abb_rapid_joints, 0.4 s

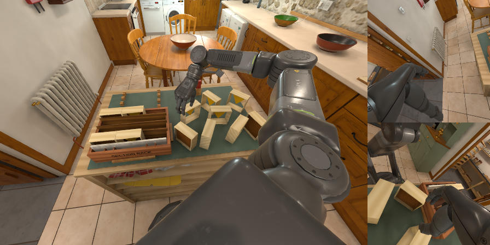R joints 94 69 -100 89 130 -81 -89, 395 -332 173, -2 3 -100, -25 97 3, 55, tips 15 12 124, 24 82 126, 7 82 125, -10 40 66, -21 39 60. L joints -15 128 36 75 118 -76 9, 459 428 530, 0 0 -100, -100 0 0, 96, tips 15 12 123, 21 -106 124, 4 -106 125, -13 -107 122, -28 -104 102. Torso joints 367. Base. Head -38 50. Camera 54 -47 604, 50 -39 -77, -61 -79 0
T_ROB_R: MoveAbsJ [93.7,68.5,-100.4,89.2,130.5,-81.1,-89.3], vmax, fine, tool0;
T_ROB_R: g_MoveTo 55.2;
T_ROB_R: Set_thumb [14.6,11.5,124.1];
T_ROB_R: Set_index [24.0,82.0,125.5];
T_ROB_R: Set_middle [6.5,81.5,125.3];
T_ROB_R: Set_ring [-10.3,40.3,65.6];
T_ROB_R: Set_little [-21.3,38.7,59.9];
T_ROB_L: MoveAbsJ [-14.5,128.1,36.3,75.3,118.3,-76.5,9.2], vmax, fine, tool0;
T_ROB_L: g_MoveTo 96.0;
T_ROB_L: Set_thumb [15.0,12.0,123.1];
T_ROB_L: Set_index [21.1,-105.7,124.2];
T_ROB_L: Set_middle [4.0,-106.2,125.3];
T_ROB_L: Set_ring [-12.6,-106.9,121.5];
T_ROB_L: Set_little [-28.1,-104.4,102.2];
Set_torso [366.8];
Set_base [0.0,0.0,0.0];
Set_head [-37.8,50.2];

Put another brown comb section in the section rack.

T_ROB_R: MoveAbsJ [93.4,75.1,-99.9,109.2,125.3,-70.8,-75.7], vmax, fine, tool0;
T_ROB_R: g_MoveTo 55.0;
T_ROB_R: Set_thumb [14.6,11.4,124.1];
T_ROB_R: Set_index [24.0,82.2,125.6];
T_ROB_R: Set_middle [6.5,81.4,125.3];
T_ROB_R: Set_ring [-10.4,40.5,65.6];
T_ROB_R: Set_little [-21.1,38.6,59.9];
T_ROB_L: MoveAbsJ [-14.6,128.1,36.3,75.3,118.3,-76.4,9.2], vmax, fine, tool0;
Set_base [0.1,0.0,0.0];
Set_head [-37.9,50.1];
